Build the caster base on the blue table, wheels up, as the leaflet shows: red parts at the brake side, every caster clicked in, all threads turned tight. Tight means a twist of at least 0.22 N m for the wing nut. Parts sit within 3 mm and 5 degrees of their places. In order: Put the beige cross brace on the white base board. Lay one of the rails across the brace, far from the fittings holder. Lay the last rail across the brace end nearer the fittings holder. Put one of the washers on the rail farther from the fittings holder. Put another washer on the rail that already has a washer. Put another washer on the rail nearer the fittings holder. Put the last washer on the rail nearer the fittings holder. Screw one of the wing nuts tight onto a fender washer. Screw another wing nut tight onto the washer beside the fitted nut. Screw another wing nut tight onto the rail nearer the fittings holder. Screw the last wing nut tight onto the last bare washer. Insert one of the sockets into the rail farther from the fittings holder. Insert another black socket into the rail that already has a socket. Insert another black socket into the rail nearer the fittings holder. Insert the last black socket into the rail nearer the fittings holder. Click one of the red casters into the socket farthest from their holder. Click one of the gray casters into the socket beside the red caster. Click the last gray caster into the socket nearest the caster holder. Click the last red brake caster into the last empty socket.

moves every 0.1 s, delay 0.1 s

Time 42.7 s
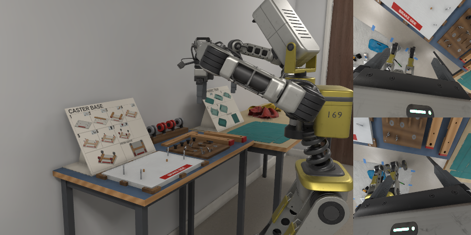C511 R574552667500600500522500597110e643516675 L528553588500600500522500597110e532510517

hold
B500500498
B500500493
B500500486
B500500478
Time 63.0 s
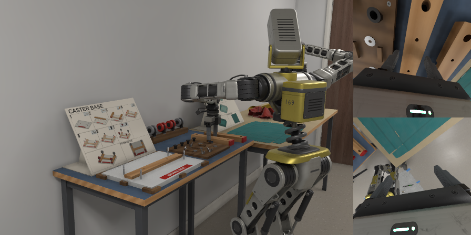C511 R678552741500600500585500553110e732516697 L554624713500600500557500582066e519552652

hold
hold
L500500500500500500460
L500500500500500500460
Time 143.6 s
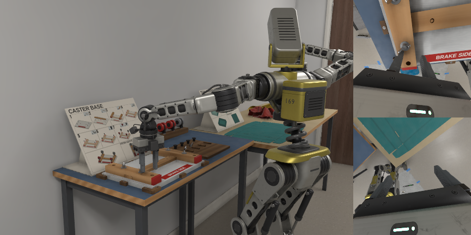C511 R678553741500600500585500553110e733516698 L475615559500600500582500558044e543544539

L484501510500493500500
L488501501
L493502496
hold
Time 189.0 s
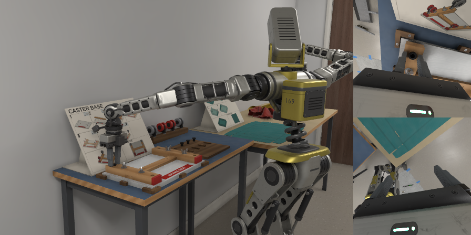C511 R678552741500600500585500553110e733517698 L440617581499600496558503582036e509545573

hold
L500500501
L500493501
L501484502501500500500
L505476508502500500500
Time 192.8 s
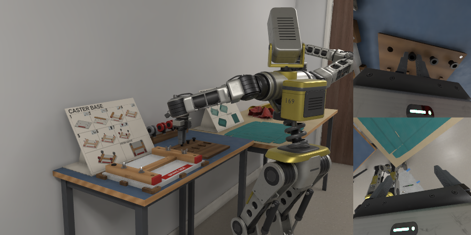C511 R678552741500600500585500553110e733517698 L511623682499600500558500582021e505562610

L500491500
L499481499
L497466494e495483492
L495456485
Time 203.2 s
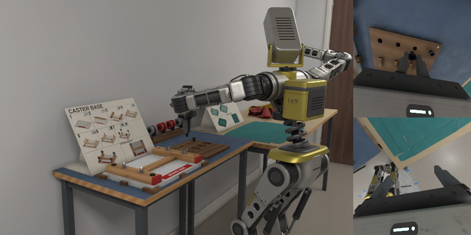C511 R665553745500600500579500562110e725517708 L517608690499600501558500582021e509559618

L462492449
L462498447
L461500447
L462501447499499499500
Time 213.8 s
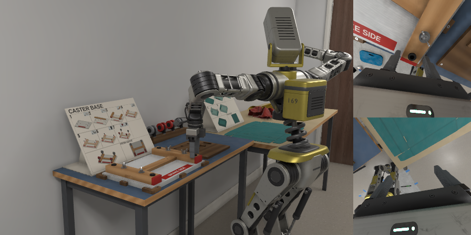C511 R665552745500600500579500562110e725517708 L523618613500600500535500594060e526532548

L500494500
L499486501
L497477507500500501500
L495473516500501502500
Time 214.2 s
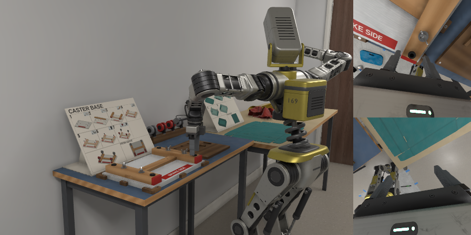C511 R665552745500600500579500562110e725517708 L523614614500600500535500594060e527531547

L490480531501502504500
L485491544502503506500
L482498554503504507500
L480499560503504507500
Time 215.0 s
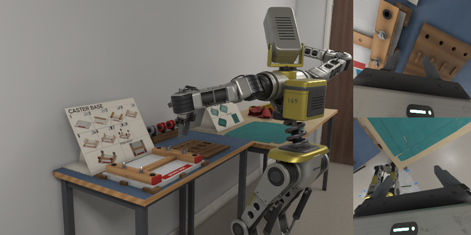C511 R665552745500600500579500562110e725517708 L510606656483598508544501590060e509553577

L480498563504504508500
L479497563504504508500
L479498563505504508500
L479498563505505508500
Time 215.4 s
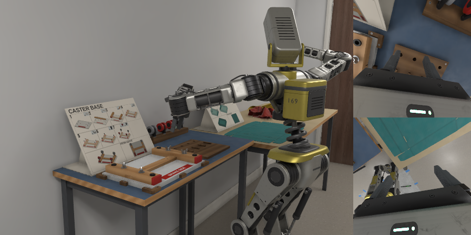C511 R665552745500600500579500562110e725517708 L501604684473595514548501587060e506558602

L479498563505505508500
L479498564505504508500e512495550
L479498562505504508500
L480497559505504508500
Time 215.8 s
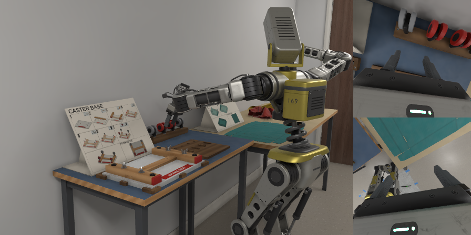C511 R665552745500600500579500562110e725517708 L493604711465591522554500584060e510559624

L484498547504504506500
L488498533503503504500
L492499517
L496500506
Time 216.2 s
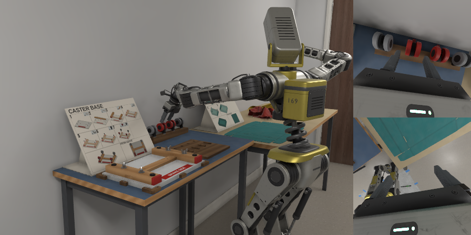C511 R665552745500600500579500562110e725517708 L488603729460587528557500582060e519557641

L498500500501500501500
hold
hold
hold
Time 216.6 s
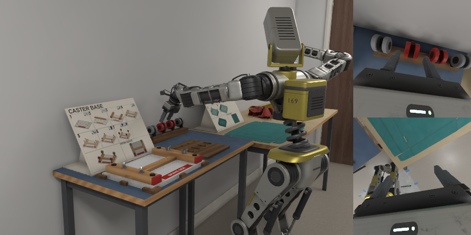C511 R665552745500600500579500562110e725517708 L487603730459587529557500582060e519557642

hold
L496509502
L493519504
L490524506
L490522507
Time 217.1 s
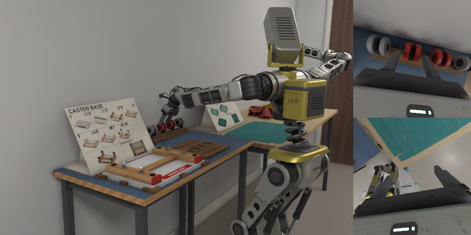C511 R665552745500600500579500562110e725517708 L485608731459587529557500582060e521558644

L492517505
L495510503
hold
hold
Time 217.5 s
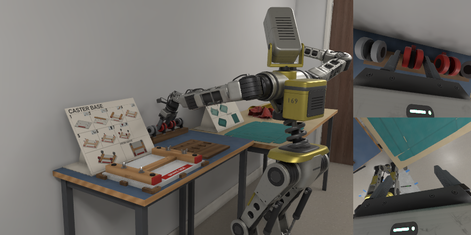C511 R665552745500600500579500562110e725517708 L482614733459587529557500582060e525560648

L500500500
hold
L500500500500500500460
L500500500500500500460
L500500500500500500460
L500500500500500500490
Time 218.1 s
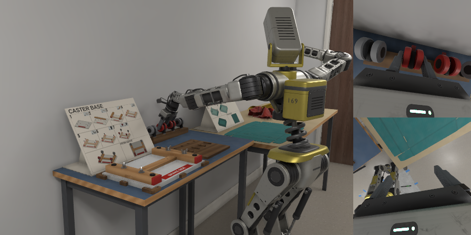C511 R665552745500600500579500562110e725517708 L482614733459587529557500582042e525560648

L500498500500500500490
L499488501500501500490
L500477500
L506469493501500501500
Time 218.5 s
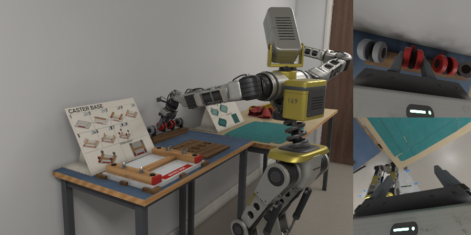C511 R665552745500600500579500562110e725517708 L482611733460587529558500581042e525559648

L514469483e477491472
L520473471501500502500
L523480462502500502500
L518487452501500502500
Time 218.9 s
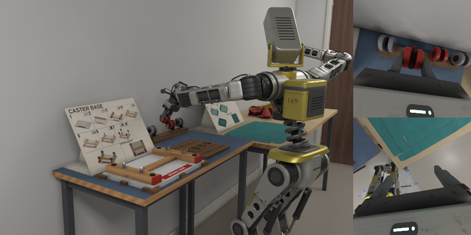C511 R665552745500600500579500562110e725517708 L488599724457585531558500581042e516556637

L510492442501500501500
L503496435
L497499432
L494500433e494490433
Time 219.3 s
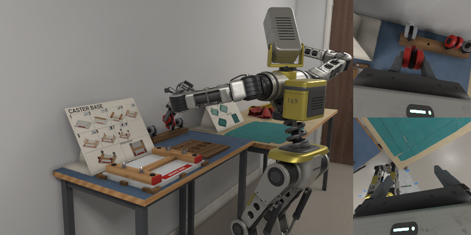C511 R665552745500600500579500562110e725517708 L492595699455583533558499581042e507557613

L493501433
L493501433
L493501432
L493500432
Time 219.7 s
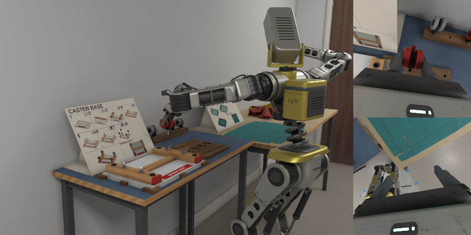C511 R665552745500600500579500562110e725517708 L489596670456584533558499581042e507552584

L493500433
L492500434
L492500434
L493500433
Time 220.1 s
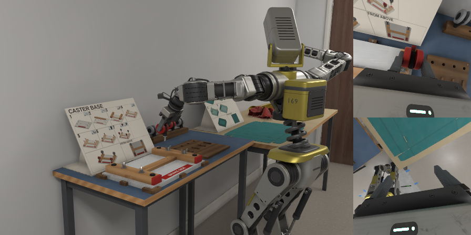C511 R665552745500600500579500562110e725517708 L485595641456584532558499581042e519540556

L493500433e549468462
L492500434
L492500434
L492500433
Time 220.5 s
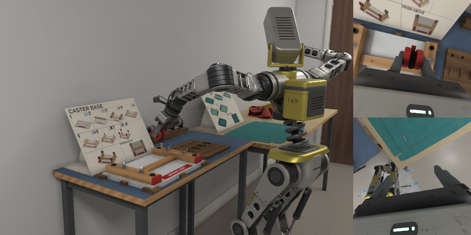C511 R665552745500600500579500562110e725517708 L482596613456584533558499581042e539525539

L492499433e539483488
L492499433499500500500e535496488
L493500434e532509487
L493500436499500500500e527518488
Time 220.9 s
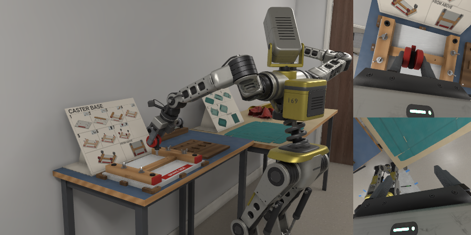C511 R665552745500600500579500562110e725517708 L478595584456584532558499582042e556518532

L493500438
L495500448
L497500462
L498500479
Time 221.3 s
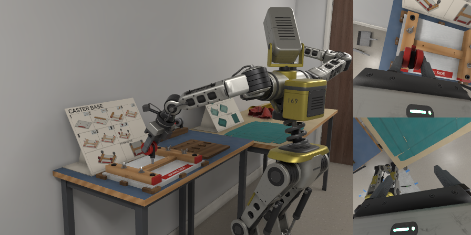C511 R665552745500600500579500562110e725517708 L475595559456584532558500582042e567527528

L499500492
hold
hold
L500506500
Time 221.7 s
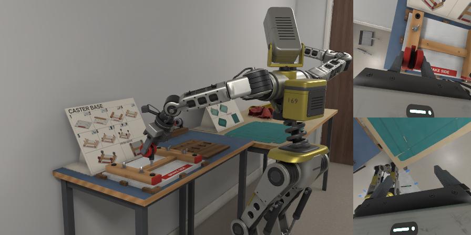C511 R665552745500600500579500562110e725517708 L475596556456584531558500582042e568529527

L501512499
L501516499
L501517500
L501514500
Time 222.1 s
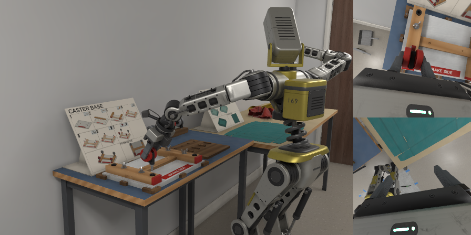C511 R665552745500600500579500562110e725517708 L475600555456584531558500582042e567530527

L500510500
L500509500
L501511500
L500512500
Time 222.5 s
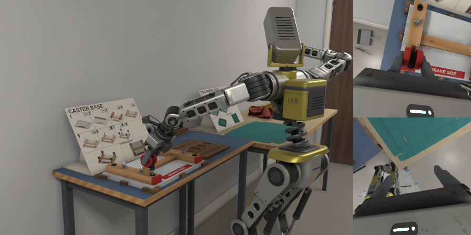C511 R665552745500600500579500562110e725517708 L475606555456584531558500582042e566532527

L500512500
L500512500
L500513499
L500514499
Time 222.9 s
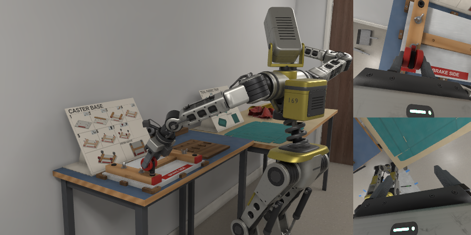C511 R666553745500600500579500562110e725517708 L475609556455584531558500582042e565534527

hold
L500509499
L500505499
L500502499
L500499499
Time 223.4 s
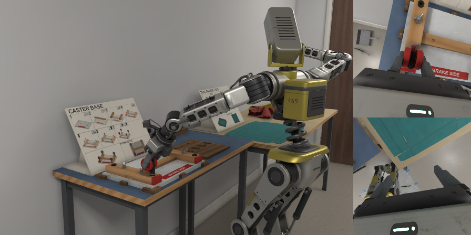C511 R666553745500600500579500562110e725517708 L475609556455583532558500582042e565534527

hold
hold
hold
L500499499500500499518
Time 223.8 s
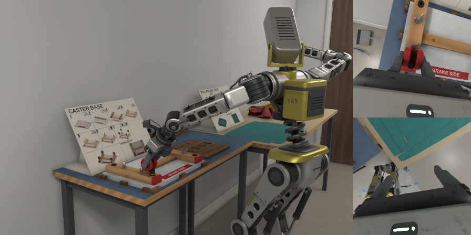C511 R665552745500600500579500562110e725517708 L475609556455583532558500582042e565534527

hold
L500499500
hold
L503495499
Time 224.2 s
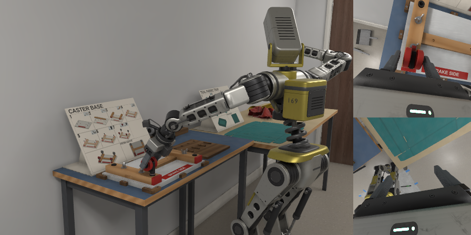C511 R665552745500600500579500562110e725517708 L475609555455584532558500582060e565534527

L508486495
L512479492500500501500
L513477491
L510477494
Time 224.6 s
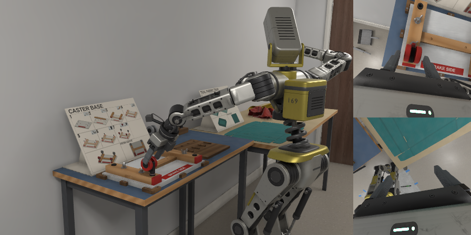C511 R665552745500600500579500562110e725517708 L479602553455583532558500582060e570532527

L504479497
L501484500
hold
hold
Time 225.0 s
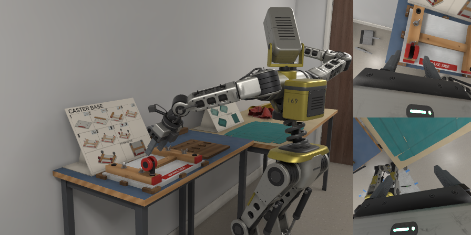C511 R665552745500600500579500562110e725517708 L481594552455583532558501582060e575529527

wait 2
B500500499
B500500493
B500500481
B500500467
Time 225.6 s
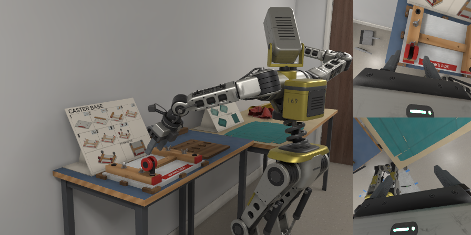C511 R666552745500600500579500561110e725517708 L480594553455583532558500581060e574529527

R501500500 L500500501 B500500454
L499500501 B500500443
B500500434
R501500499 L500500501 B500500429
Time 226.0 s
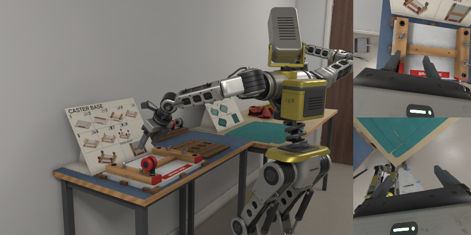C511 R679552740500600500585500553110e735517695 L474594569459583537567500575060e562529535

L500500501500501500500 B500500426
B500500426
B500500429
B500500435
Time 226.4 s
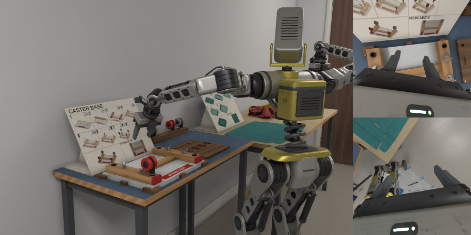C511 R703552727500600500594500533110e748517670 L465594605468583545582500558060e543529552

B500500442
R500500501 L500500499 B500500452
B500500465
L500500499 B500500479
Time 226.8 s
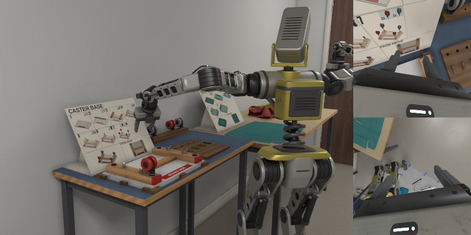C511 R722552710500600500599500513110e754517648 L465594639478583551592500540060e532529569

R499500500 L500500499
R499500501 L500500498500499500500
hold
R500500500
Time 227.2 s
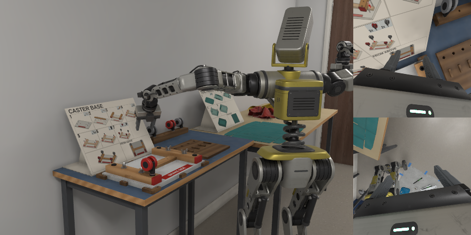C511 R725552707500600500600500509110e755517644 L465594644479583551593500537060e530529572

hold
hold
L501500502
L506500509499499500500
L512500519498497499500
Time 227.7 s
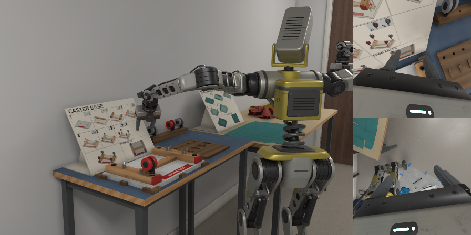C511 R725552707500600500600500509110e755517644 L465594644479583551593500537060e530529572

L521500534498495499500
L529500546497493499500
L534500552496492498500
L536501554496492497500e475472542
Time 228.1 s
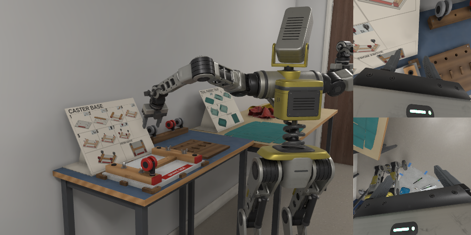C511 R725552706500600500600500509110e755517644 L474594658477585546590501544060e526517579

L535502555497491497500e472492540
L532502557497491497500e468509539
L527502559497491497500e464525544
L523502560497491498500
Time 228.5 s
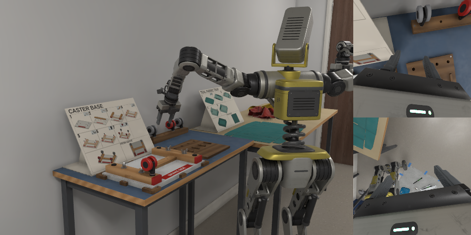C511 R725552707500600500600500509110e755517644 L489595681475589538584501554060e514512598

L519502562498492498500
L516503563498492497500
L515504563497492497500
L515504563497492497500
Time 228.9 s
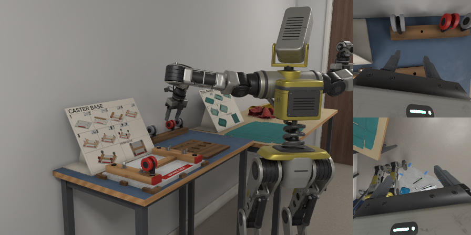C511 R725552707500600500600500509110e755517644 L498596708474591531577500564060e500532621

L516503563497492497500e509556572
L517503564498493497500
L517502565498493498500
L517504563497493498500
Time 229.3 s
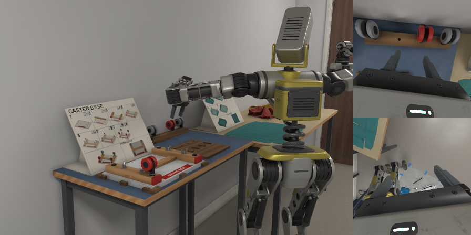C511 R725552707500600500600500509110e755517644 L505597735476594524569499573060e504556652

L515504560498493498500
L513505555499494498500
L507514543499496499500
L500526531500498500500
